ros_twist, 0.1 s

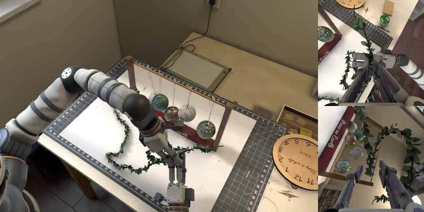R 556 113 188, 25 94 22, -46 -8 88, 45. L 523 82 263, 39 -25 -89, -22 -96 18, 7. Camera 408 -258 975, 13 61 -79, 98 -20 0

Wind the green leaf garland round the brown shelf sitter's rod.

right_twist: {linear: {x: 0.024, y: 0.060, z: 0.019}, angular: {x: -0.03, y: 0.00, z: -0.03}}
right_gripper: {position: 0.045}
left_twist: {linear: {x: 0.000, y: -0.001, z: 0.000}, angular: {x: 0.00, y: 0.00, z: 0.00}}
left_gripper: {position: 0.000}
